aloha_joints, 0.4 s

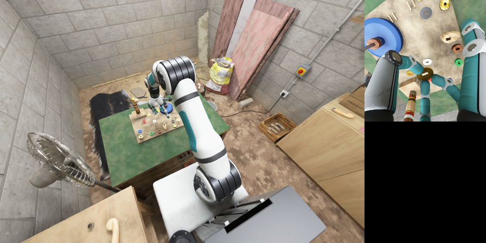R joints -4 46 86 0 47 -96, 667 42 143, 0 0 -100, -16 99 0, 21, tips 0 -19 133, 93 -30 144, 11 16 133, -11 15 132, -100 -33 139. Torso joints 778. Base. Camera 10 156 894, 53 -25 -81, -42 -91 0
[-0.066, 0.807, 1.506, 0.007, 0.824, -1.667, 0.14, 0.000, -0.019, 0.133, 0.093, -0.030, 0.144, 0.011, 0.016, 0.133, -0.011, 0.015, 0.132, -0.100, -0.033, 0.139, 0.778, 0.000, 0.000, 0.000]

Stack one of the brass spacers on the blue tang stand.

[0.013, 0.857, 1.235, -0.001, 1.050, -1.649, 0.04, 0.000, -0.014, 0.129, 0.089, -0.029, 0.146, 0.008, 0.011, 0.130, -0.008, 0.011, 0.129, -0.093, -0.030, 0.144, 0.778, 0.000, 0.000, 0.000]
